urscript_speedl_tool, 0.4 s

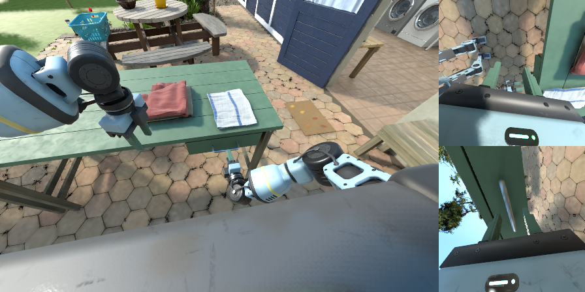R 46 620 375, -18 18 97, 3 98 -18, 45. L -226 344 266, 0 100 -1, 13 1 99, 47. Base. Head -10 55. Camera 1339, 0 82 57, 100 0 0

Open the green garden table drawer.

speedl(in_tool([-0.001, -0.011, 0.095, 0.00, -0.01, 0.00]), a=5) # right
rq_move(158) # right
speedl(in_tool([0.000, 0.000, 0.000, 0.00, 0.00, 0.00]), a=5) # left
rq_move(147) # left
set_base([0.000, 0.000, 0.000])
set_head([0.00, 0.00])
